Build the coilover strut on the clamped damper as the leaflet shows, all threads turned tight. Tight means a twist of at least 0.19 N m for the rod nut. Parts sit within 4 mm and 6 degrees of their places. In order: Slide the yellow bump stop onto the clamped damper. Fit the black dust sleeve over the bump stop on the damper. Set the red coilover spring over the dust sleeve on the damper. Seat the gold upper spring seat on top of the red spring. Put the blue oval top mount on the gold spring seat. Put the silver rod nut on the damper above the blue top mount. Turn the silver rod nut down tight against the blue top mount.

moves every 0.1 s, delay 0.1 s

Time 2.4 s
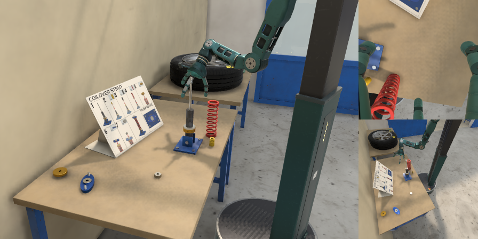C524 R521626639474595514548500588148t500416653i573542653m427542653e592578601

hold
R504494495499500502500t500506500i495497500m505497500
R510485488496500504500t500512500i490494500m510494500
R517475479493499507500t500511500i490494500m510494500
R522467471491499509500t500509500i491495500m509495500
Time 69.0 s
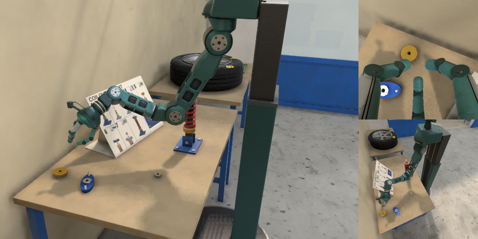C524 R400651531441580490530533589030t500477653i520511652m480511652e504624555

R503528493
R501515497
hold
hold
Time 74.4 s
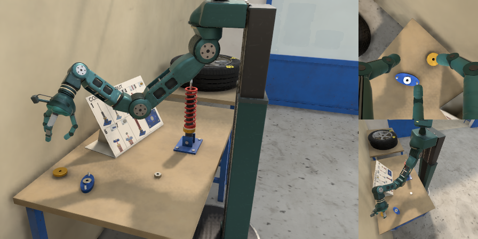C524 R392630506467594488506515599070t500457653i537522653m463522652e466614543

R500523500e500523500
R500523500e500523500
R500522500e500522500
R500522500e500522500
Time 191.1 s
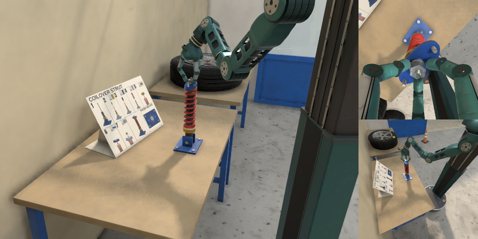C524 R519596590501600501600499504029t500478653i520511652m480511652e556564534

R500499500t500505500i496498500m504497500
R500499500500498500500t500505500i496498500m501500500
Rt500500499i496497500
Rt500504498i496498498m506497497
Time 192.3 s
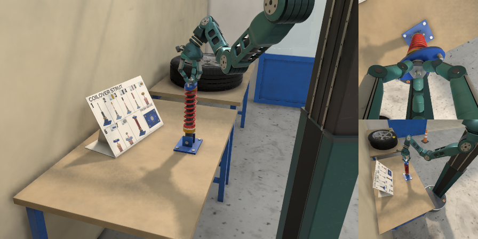C524 R519596590500600500597500523021t500482652i515509652m482510652e556562536

R501499500500521500500t500515493i483491491m519488490
R501499500500526500500t500516492i483490490m520488489
R500499500500527500500
R500499500500527500500
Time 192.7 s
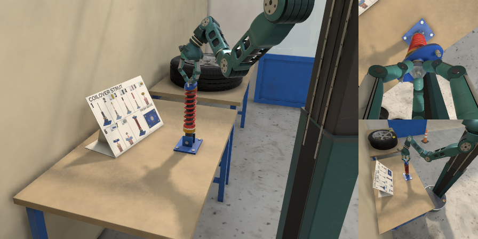C524 R519596590500600500600500495021t500482652i515509652m483510653e557566532

R500499500501527500500m520488489
R500499500501527500500
R500499500501526500500
R500499501500520500500
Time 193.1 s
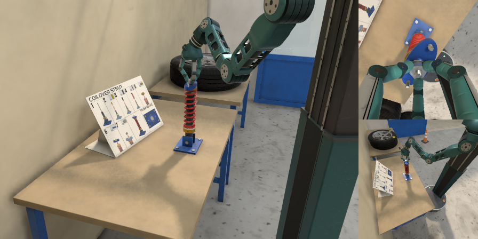C524 R519596590500600500591500458021t500482652i515509652m483510653e556570528

R500499501500514500500
R500499501500510500500
R500500500500500500500
hold
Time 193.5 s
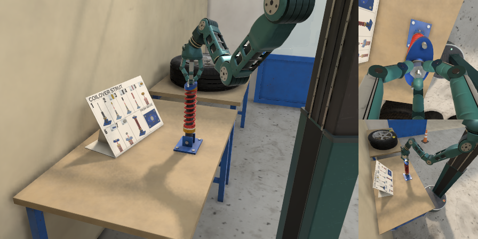C524 R519596590500600500582500443021t500482652i515509652m482510653e556571527

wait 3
Rt500515493m519488489
Rt500507497i492495496m509494496
Rt500499500i500500501m500500501
Ri501500500m499500500
Rt500498500i501501500m499501500
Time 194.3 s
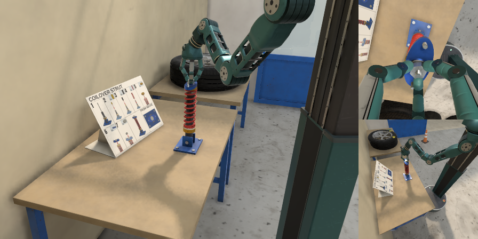C524 R519596590500600500584500446026t500480653i517510653m480511654e556570527

Rt500498500i502501499m499501499
Rt500497499i503502499m498501499
Rt500493500i507504500m494504499
Rm495503499
Rm497502500
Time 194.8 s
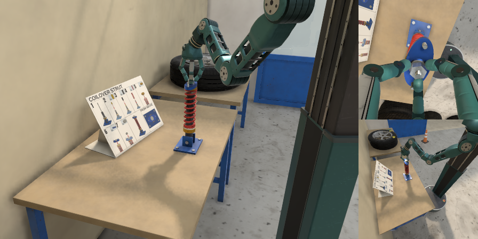C524 R519596590500600500584500446037t500474652i522513652m476514652e556570527

hold
hold
R500489500t500497500i503502500m498501500
R500476500t500495500i504502500m497502500
R501462498503499502500
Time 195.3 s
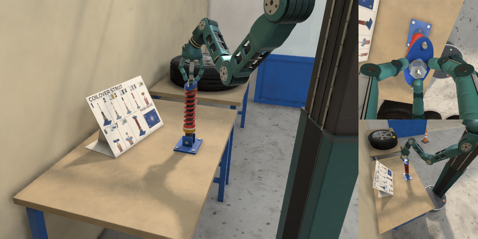C524 R519593590500600500584500446042t500471653i525515652m475515653e555569529

R503456495506497503500
R505456490510496505500
R507461486513495506500
R510470482514494506500
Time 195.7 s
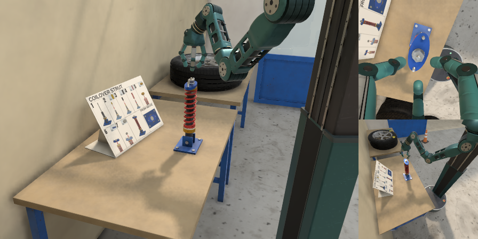C524 R520576588494599511586510450048t500468653i528516653m472516653e556569529

R511478480514493506500
R513485478514493506500
R514489476514492505500
R514492475514493504500
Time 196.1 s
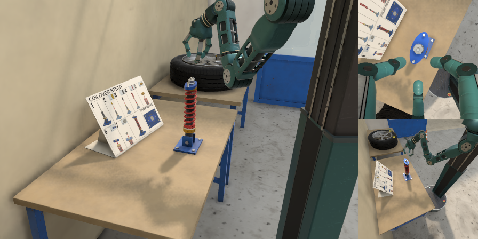C524 R525566579483593533589529465048t500467653i528516653m472516653e561576522

R513495476513493504500
R510497481510495503500
R507498487507496502500
R503499493
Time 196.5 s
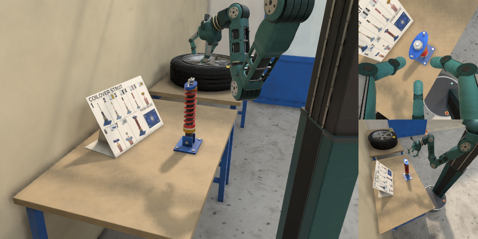C524 R529565571477586545590537476048t500467653i528516653m472516653e566582514

hold
hold
hold
hold
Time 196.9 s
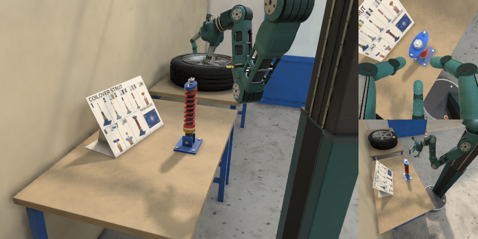C524 R529564570476585546590537478048t500467653i528516653m472516653e566582513

hold
hold
hold
hold
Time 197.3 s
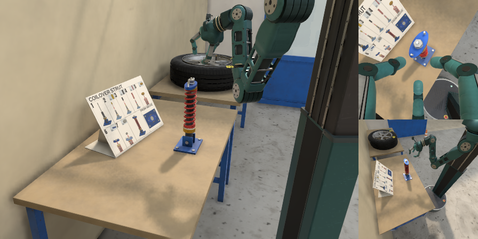C524 R529564570476585546590537478048t500467653i528516653m472516653e566582514

hold
hold
hold
hold
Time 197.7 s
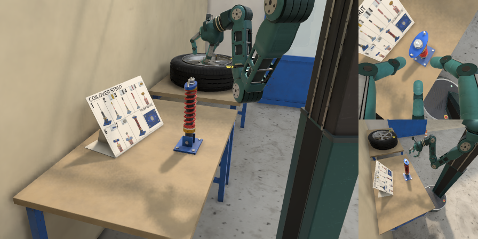C524 R529564570476585546590537478048t500467653i528516653m472516653e566582514

done
